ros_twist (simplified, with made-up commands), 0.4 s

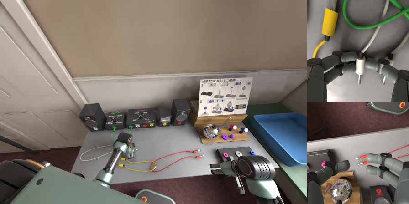R 355 -281 176, 17 4 -98, -25 97 0, 26, tips 0 -22 129, 12 21 130, -12 21 130. L 364 262 0, 4 2 -100, 88 48 4, 12, tips 0 20 130, 12 -10 131, -12 -10 131. Base. Camera 131 21 815, 69 19 -70, 26 -96 0

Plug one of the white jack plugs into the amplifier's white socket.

right_twist: {linear: {x: 0.000, y: 0.000, z: 0.000}, angular: {x: 0.00, y: 0.00, z: 0.00}}
right_gripper: {position: 0.026}
right_thumb: {thumb_x: 0.000, thumb_y: 0.000, thumb_z: 0.000}
right_index: {index_x: 0.000, index_y: 0.000, index_z: 0.000}
right_middle: {middle_x: 0.000, middle_y: 0.000, middle_z: 0.000}
left_twist: {linear: {x: -0.001, y: 0.000, z: 0.019}, angular: {x: -0.01, y: 0.01, z: 0.00}}
left_gripper: {position: 0.000}
left_thumb: {thumb_x: 0.000, thumb_y: -0.040, thumb_z: -0.023}
left_index: {index_x: 0.000, index_y: 0.023, index_z: -0.018}
left_middle: {middle_x: 0.000, middle_y: 0.024, middle_z: -0.018}
cmd_vel: {linear: {x: 0.000, y: 0.000}, angular: {z: 0.000}}
